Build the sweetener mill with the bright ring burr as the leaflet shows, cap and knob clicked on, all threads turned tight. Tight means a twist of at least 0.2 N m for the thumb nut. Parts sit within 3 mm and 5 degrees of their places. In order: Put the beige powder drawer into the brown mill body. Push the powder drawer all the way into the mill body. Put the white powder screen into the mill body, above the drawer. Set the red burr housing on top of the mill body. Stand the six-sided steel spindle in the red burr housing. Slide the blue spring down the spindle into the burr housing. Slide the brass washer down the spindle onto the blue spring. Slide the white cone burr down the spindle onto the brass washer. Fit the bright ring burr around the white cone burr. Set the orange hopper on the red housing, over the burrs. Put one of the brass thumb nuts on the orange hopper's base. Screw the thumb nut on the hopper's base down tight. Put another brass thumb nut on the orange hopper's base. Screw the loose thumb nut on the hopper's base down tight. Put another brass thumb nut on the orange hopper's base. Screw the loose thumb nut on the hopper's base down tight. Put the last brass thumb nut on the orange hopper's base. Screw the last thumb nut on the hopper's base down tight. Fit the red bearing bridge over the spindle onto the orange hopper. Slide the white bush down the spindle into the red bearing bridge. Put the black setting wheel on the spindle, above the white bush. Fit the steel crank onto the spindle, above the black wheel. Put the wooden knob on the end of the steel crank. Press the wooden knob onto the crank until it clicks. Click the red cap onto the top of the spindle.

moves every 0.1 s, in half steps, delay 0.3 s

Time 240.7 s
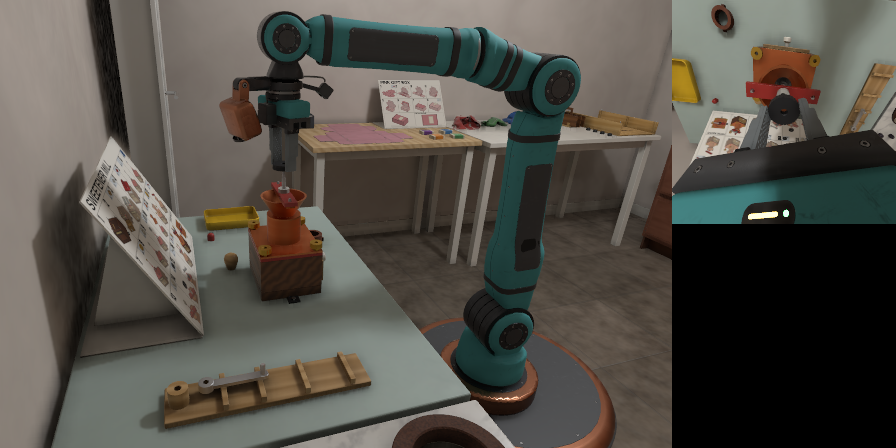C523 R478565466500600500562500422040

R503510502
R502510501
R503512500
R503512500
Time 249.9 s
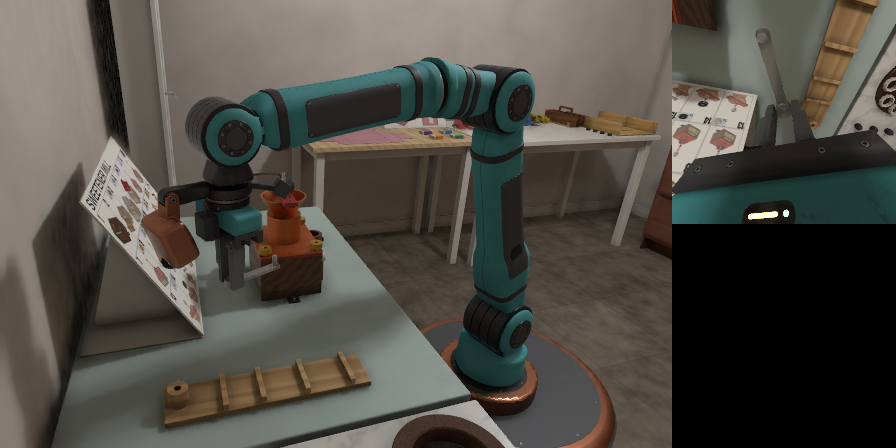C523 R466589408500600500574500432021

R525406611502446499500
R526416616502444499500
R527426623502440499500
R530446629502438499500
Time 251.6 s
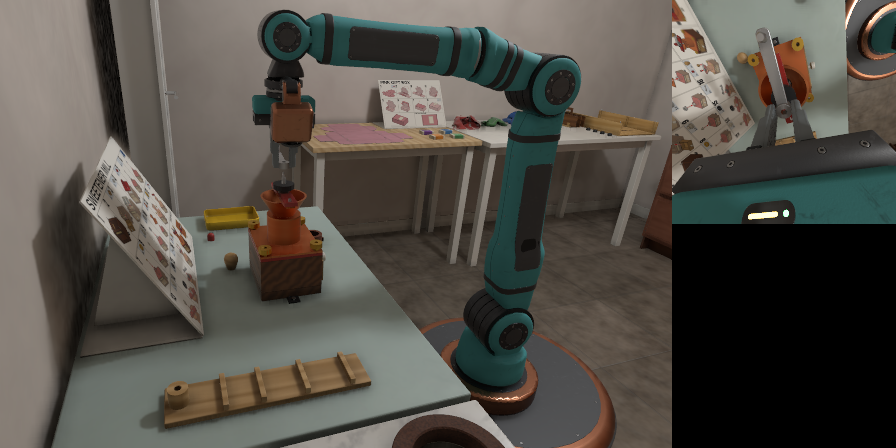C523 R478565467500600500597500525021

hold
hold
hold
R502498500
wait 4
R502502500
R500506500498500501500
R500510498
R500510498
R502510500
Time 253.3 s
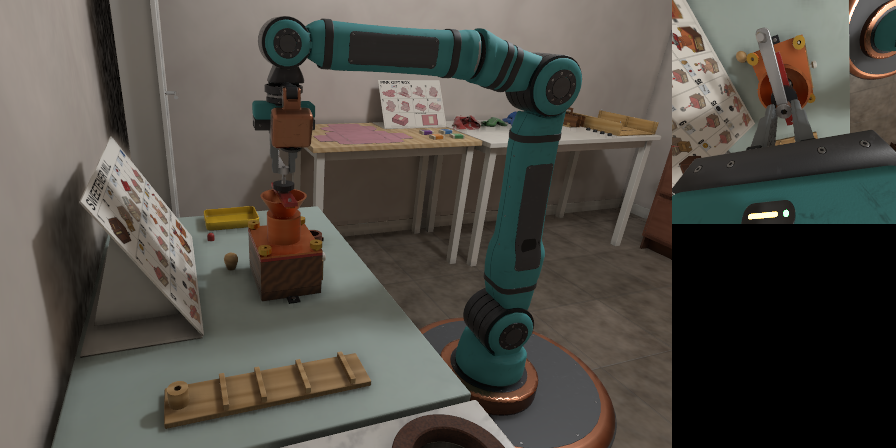C523 R478567466499600499597501525021

R502512500
R502510500
R502510500
R502508500
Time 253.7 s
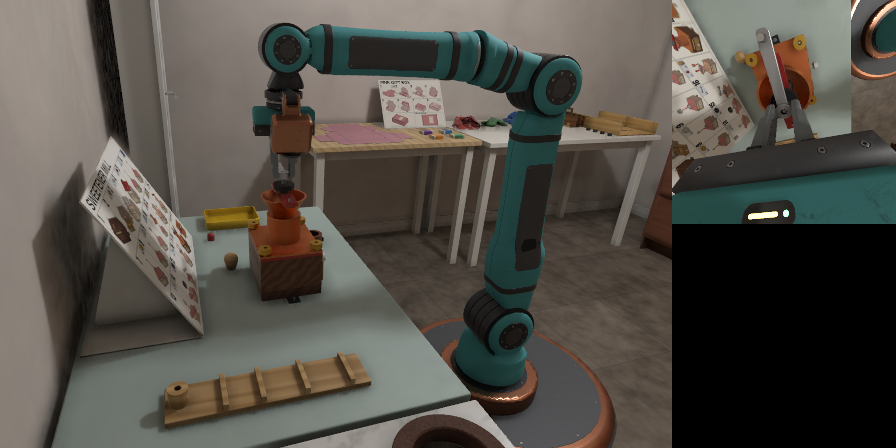C523 R478570467499600499597501525021

hold
hold
hold
R504500501500500500513
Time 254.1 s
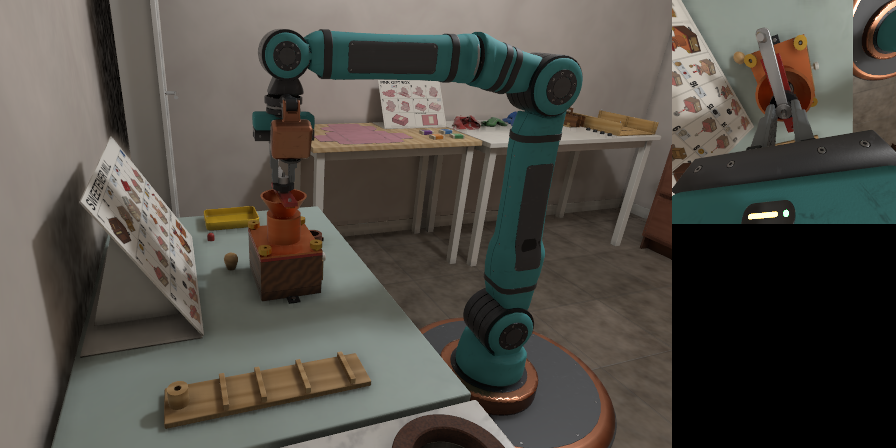C523 R478572467499600499597501525021

hold
hold
hold
R502490500
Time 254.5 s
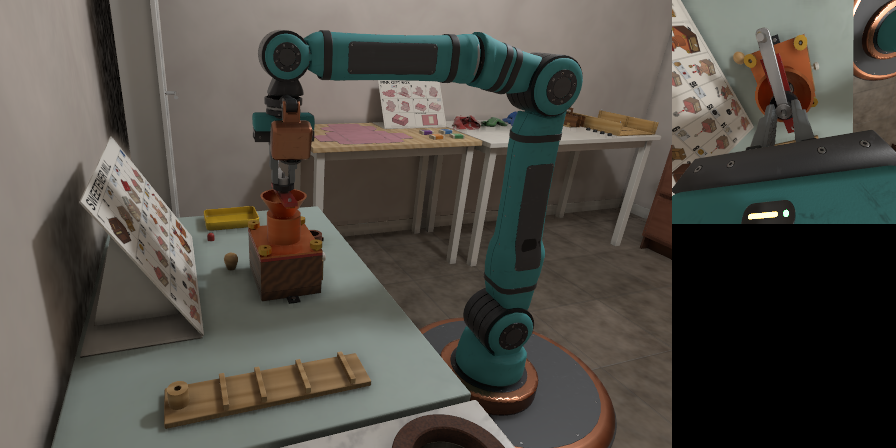C523 R478573467500600499597501525034

R502472500
R500454502
R490448508498500500500
R473458518494498499500
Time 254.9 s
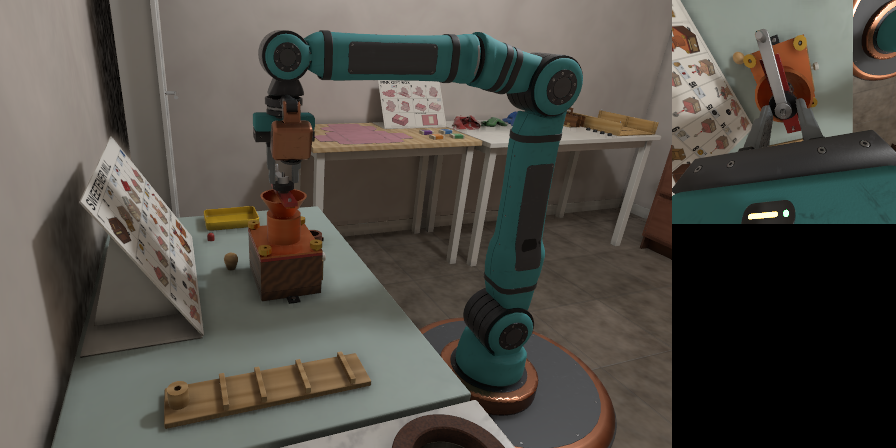C523 R478572467500600499597501525034

R446480534488496497500
R424508546483496495503
R410540557479496494500
R410570556477494494503
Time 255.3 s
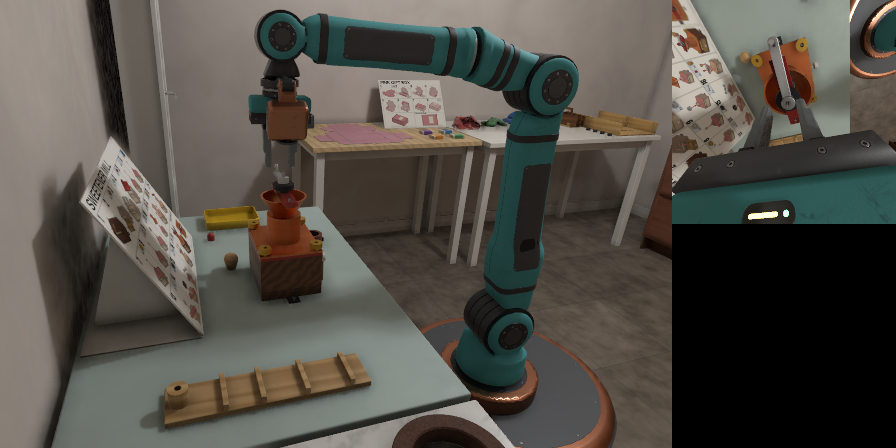C523 R475564469500600497597501526034

R419596546477494493500
R432614532477494493500
R446626521477494493500
R455632511477494493500
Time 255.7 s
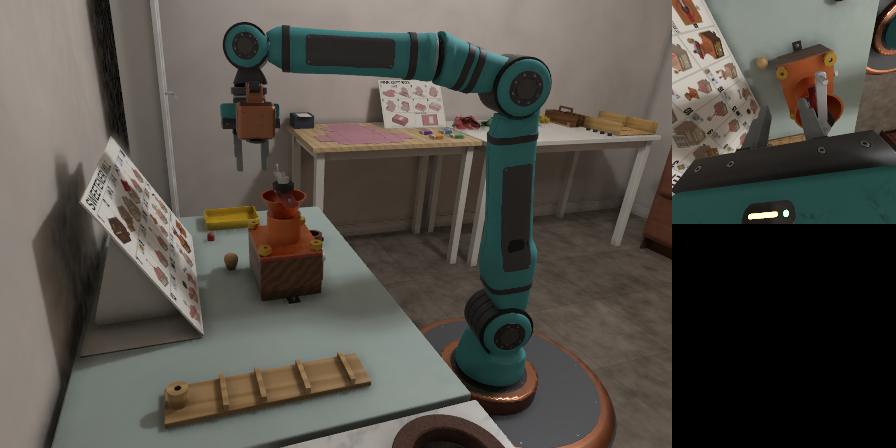C523 R457575479505598482596500529039

R465632503477494493500
R475624500479496493503
R487598494485496495500
R496568492
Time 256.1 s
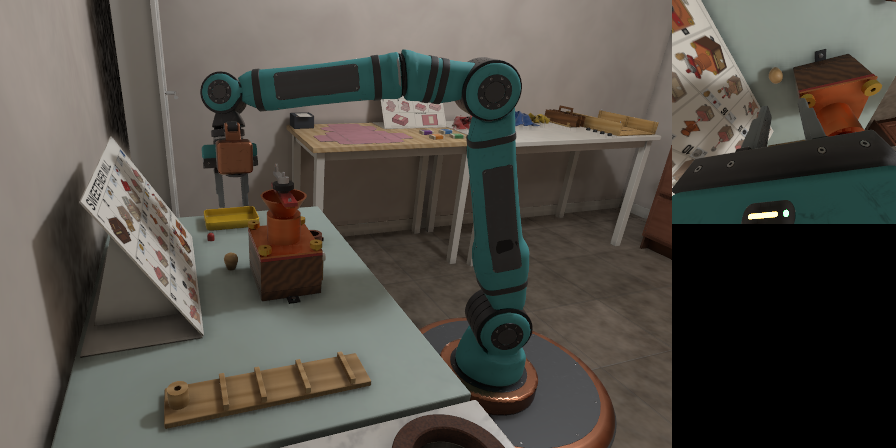C523 R449595482510595470595500532039

R503532492
hold
R503500499
hold
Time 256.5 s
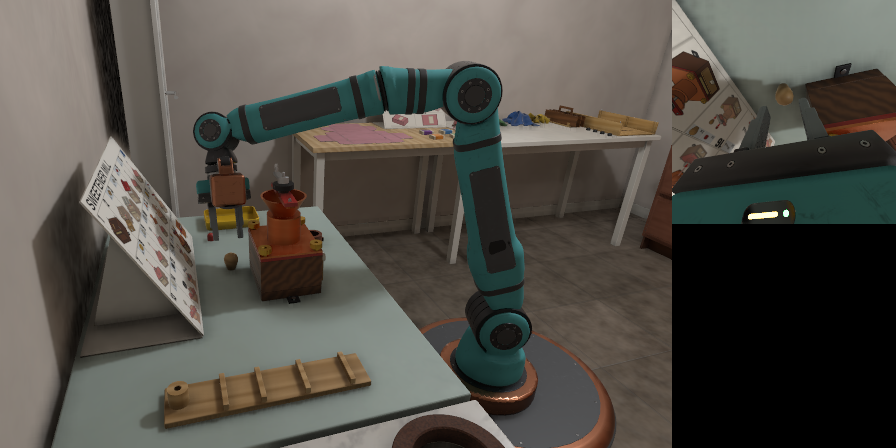C523 R446613481514592462594500534042

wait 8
R504508495498500499500
R506520489
R508534484
R509540480499500502500
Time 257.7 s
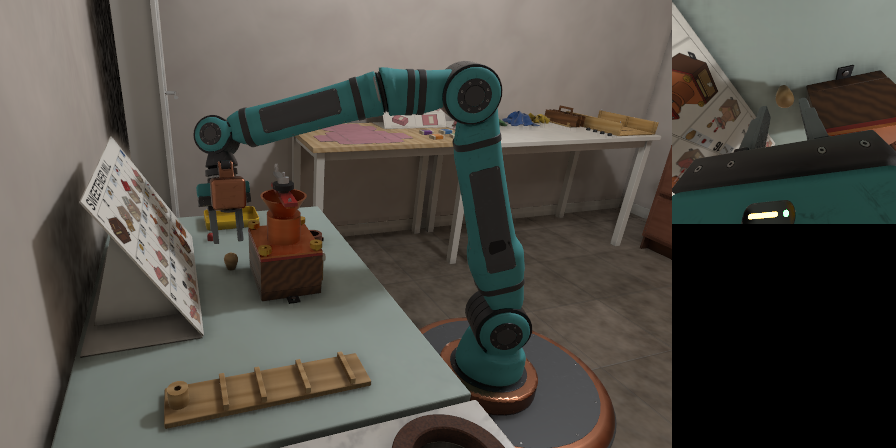C523 R446614480514592462594500534042

R511536483
R509528486
R505514491
hold
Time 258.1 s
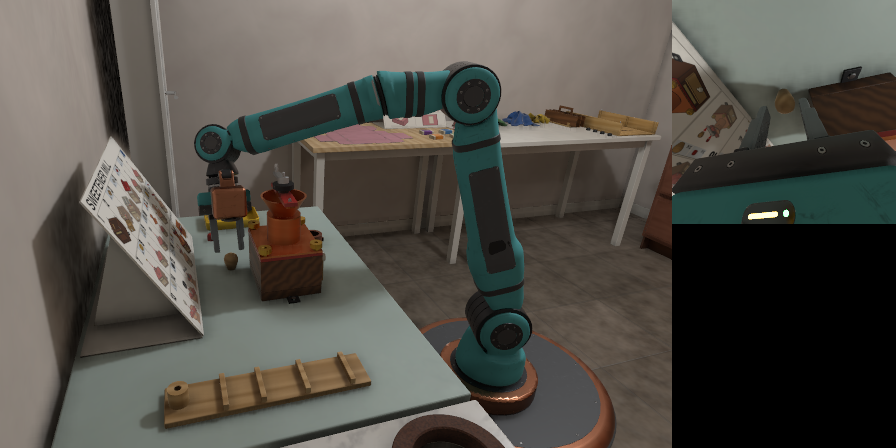C523 R447619478514591462594500534042

hold
R503498499500500500479
hold
hold
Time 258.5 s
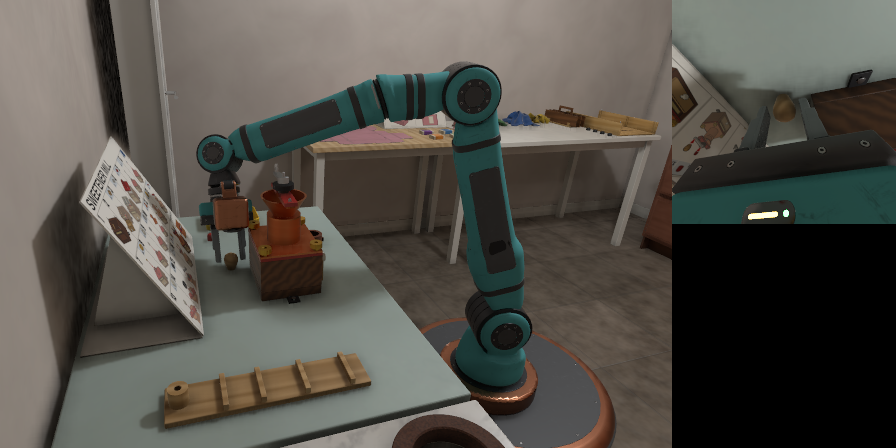C523 R448623476514591461594501534042

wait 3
R500480506
R500458517
R503422533500504500500
R511394547500508500500
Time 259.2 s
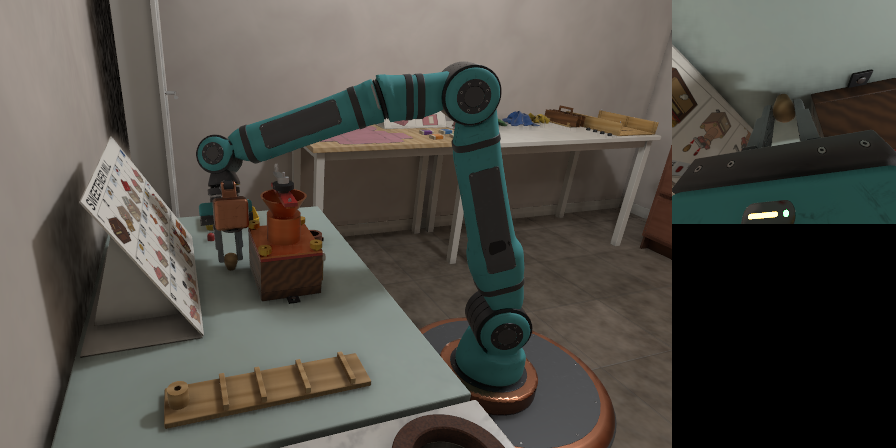C523 R448623476514591461594500534029

R521374554500512500500
R531366553500512500500
R545368548500512500500
R556370542500510500500
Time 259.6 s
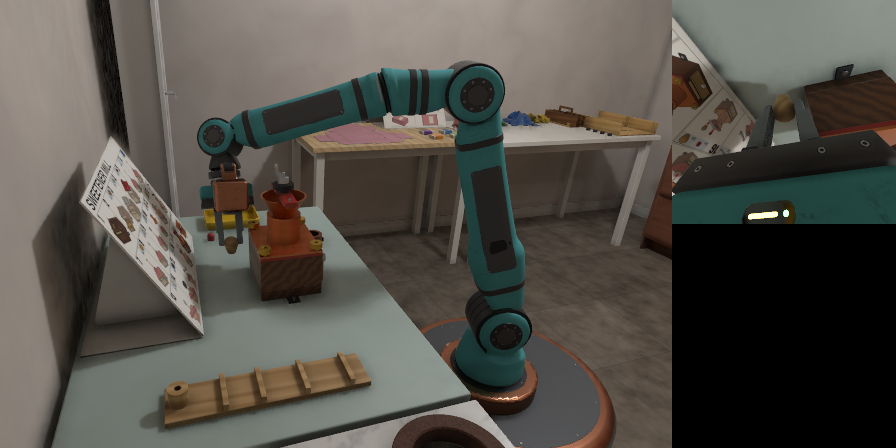C523 R448612481513591461595500532029

R564370539500510500500
R566372532500510500500
R562384517500510498500
R556402498500510498500
